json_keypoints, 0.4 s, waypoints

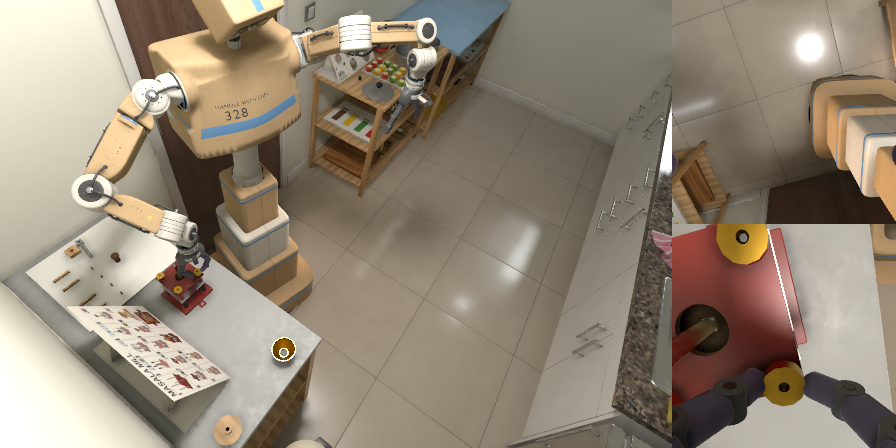R 280 -377 145, 0 0 -100, 2 100 0, 20, tips 0 -18 146, 0 18 146. L 385 414 504, 0 0 -100, 0 -100 0, 126, tips 0 75 146, 0 -74 147. Base. Camera 1000 -517 1305, -41 45 -79, 64 76 10
{"right": {"points": [280.5, -376.4, 265.3, 279.8, -396.6, 145.4, 280.6, -356.8, 145.3], "thumb": [0.0, -18.3, 145.9], "index": [0.0, 18.1, 145.7]}, "left": {"points": [385.6, 413.8, 624.1, 385.4, 340.9, 504.0, 385.4, 487.0, 504.2], "thumb": [0.0, 74.5, 146.0], "index": [0.0, -74.1, 146.5]}, "base": [0.0, 0.0, 0.000]}

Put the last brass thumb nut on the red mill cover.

{"right": {"points": [280.2, -375.9, 265.0, 296.4, -391.2, 145.0, 263.4, -361.1, 145.0], "thumb": [0.0, -20.3, 145.9], "index": [0.0, 21.1, 145.7]}, "left": {"points": [385.4, 414.1, 624.1, 385.2, 341.3, 504.0, 385.3, 487.4, 504.2]}, "base": [0.1, 0.1, 0.000]}
